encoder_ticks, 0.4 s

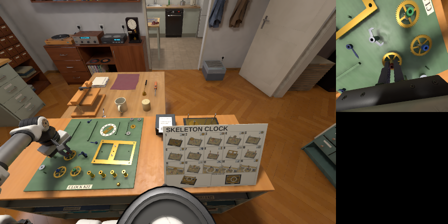R joints -93 94 107 78 82 75 127, 574 499 52, 0 0 -100, -94 34 0, 11. Torso joints 668. Base. Camera 251 -2 662, 70 -2 -71, -3 -100 0
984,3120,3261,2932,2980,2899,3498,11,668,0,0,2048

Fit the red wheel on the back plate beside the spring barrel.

971,3184,3214,2960,2933,2955,3489,0,668,0,0,2048
